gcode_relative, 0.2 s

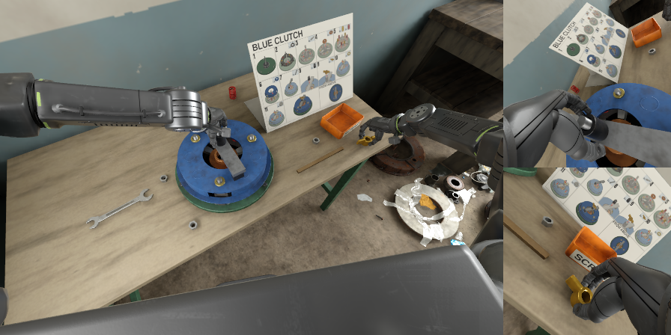R 546 -497 841, 0 0 -100, 93 36 0, 23, tips 13 19 105, 20 53 105, 5 56 105, -9 36 47, -18 35 43. L 523 17 988, 0 0 -100, -92 38 0, 50, tips 13 -8 105, 20 -70 105, 5 -71 106, -8 -34 55, -18 -33 50. Base. Camera 122 -12 1453, 52 -8 -85, -16 -99 0

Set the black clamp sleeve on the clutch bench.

T1 G91 G1 X0.0 Y0.0 Z0.0 A0.0 B0.0 C0.0 S9.1
T1 M100 (thumb) -2.5 -15.0 3.3
T1 M100 (index) 1.2 6.5 2.2
T1 M100 (middle) 0.2 6.7 3.1
T2 G91 G1 X0.2 Y-0.5 Z-0.5 A0.0 B0.0 C0.0 S30.9
T2 M100 (thumb) -0.1 -11.3 0.0
T2 M100 (index) 0.0 12.2 0.0
T2 M100 (middle) 0.0 11.2 0.0
